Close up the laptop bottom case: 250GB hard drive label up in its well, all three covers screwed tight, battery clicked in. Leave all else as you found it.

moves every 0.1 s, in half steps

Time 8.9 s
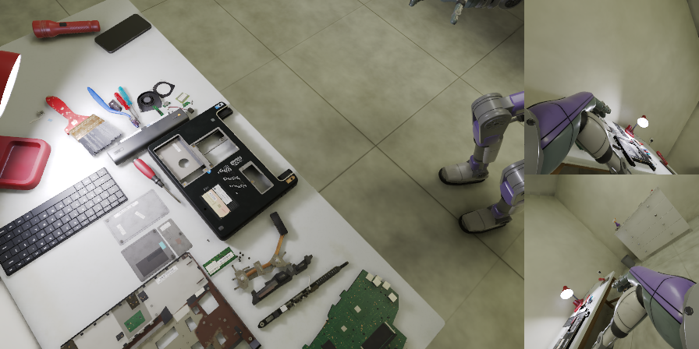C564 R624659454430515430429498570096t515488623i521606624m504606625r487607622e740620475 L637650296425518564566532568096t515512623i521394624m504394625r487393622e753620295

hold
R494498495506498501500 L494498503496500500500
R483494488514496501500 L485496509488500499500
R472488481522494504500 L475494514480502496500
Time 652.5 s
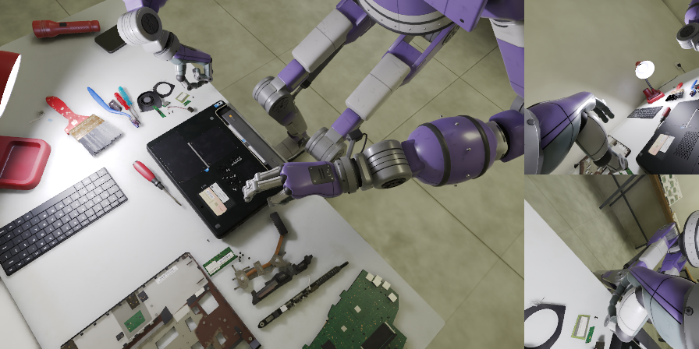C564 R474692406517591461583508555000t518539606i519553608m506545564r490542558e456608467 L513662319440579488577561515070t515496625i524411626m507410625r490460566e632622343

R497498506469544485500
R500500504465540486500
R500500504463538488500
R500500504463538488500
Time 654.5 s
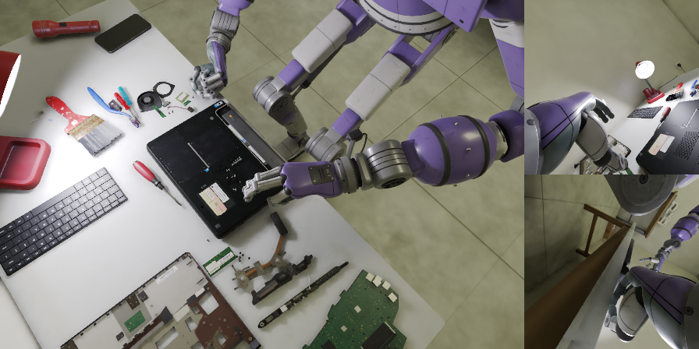C564 R470695406425517436565500424000t518539606i519552608m506545564r490543557e510625493 L513662319440579488577561515070t515496625i524411626m507410625r490460566e632622343

Rm500500502r500499502
Rm500499503
Rr500499502
hold
hold
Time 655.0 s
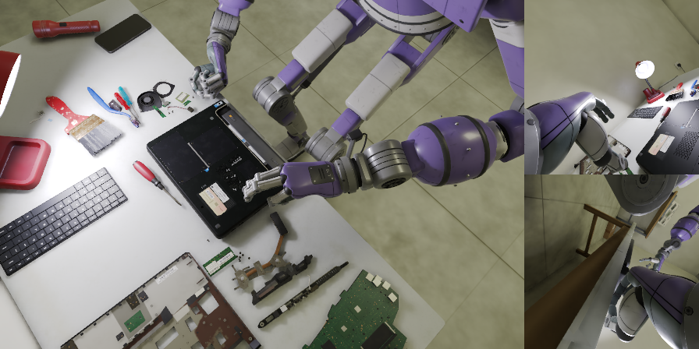C564 R470695405425517436565500424000t518539606i519552608m506543567r490541559e510625493 L513662319440579488577561515070t515496625i524411626m507410625r490460566e632622343

R500504500
R500506500
R500506500
R500504500
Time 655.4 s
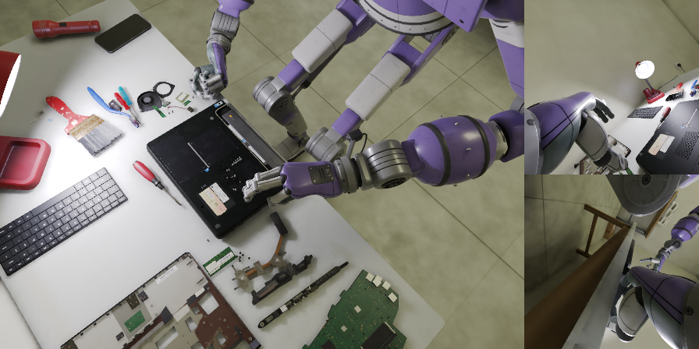C564 R470696405425517436565500424000t518539606i519552608m506543567r490541560e510626493 L513662319440579488577561515070t515496625i524411626m507410625r490460566e632622343

R500504500
hold
R500502500
R500502500
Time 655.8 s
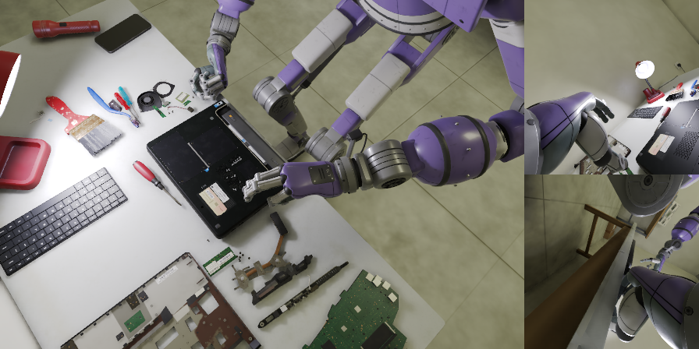C564 R470697405425517435565500424000t518539606i519552608m506543567r490541560e510626492 L513662319440579488577561515070t515496625i524411626m507410625r490460566e632622343

R500504500
hold
R500502500
R500502500
R500504500
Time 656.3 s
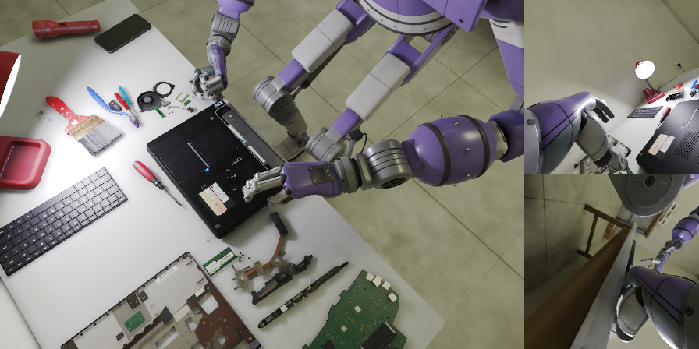C564 R470697405425517435565500424000t517539607i519552608m506543567r490541560e510626492 L513662319440579488577561515070t515496625i524411626m507410625r490460566e632622343

R500500500
hold
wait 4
Rm500500501
Rt500501500i500499500
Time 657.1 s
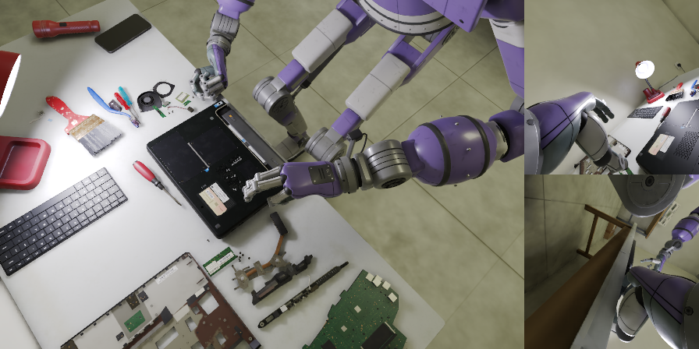C564 R470697405425517435565500424000t517539607i519552608m506543567r490541560e510626492 L513662319440579488577561515070t515496625i524411626m507410625r490460566e632622343

Rt500499500i500501500m500500499
Rm500500499
Rt500498500i500502500
Rt500497500i499503500
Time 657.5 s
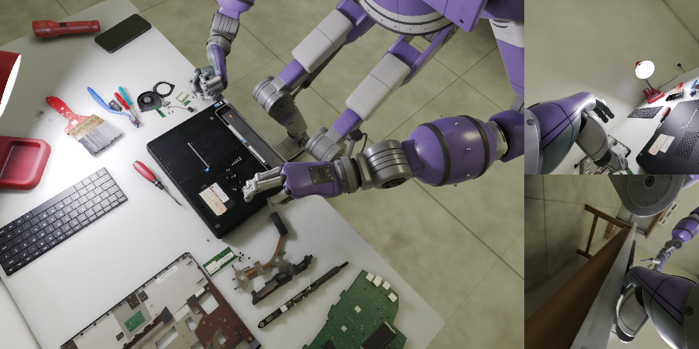C564 R470697405425517435565500424000t517538607i519553608m507543567r490541560e510626492 L513662319440579488577561515070t515496625i524411626m507410625r490460566e632622343

Rt500495500i499506500m500500501
Rt500495500i499509500m500500502r500499503
Rt500497500i499509500m500501504r500499504
Ri499504500m500501504r500499505
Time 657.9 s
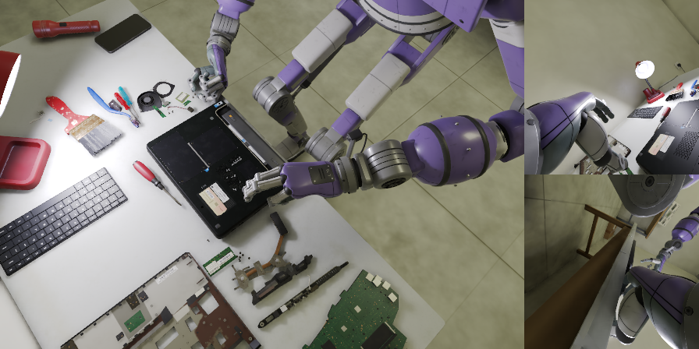C564 R470697405426517435565500424004t517533607i518561608m507543568r490540562e510626492 L513662319440579488577561515070t515496625i524411626m507410625r490460566e632622343

Ri500499500m500500505r500500503
Ri500498500m500500502
Rm500500502r500500501
hold
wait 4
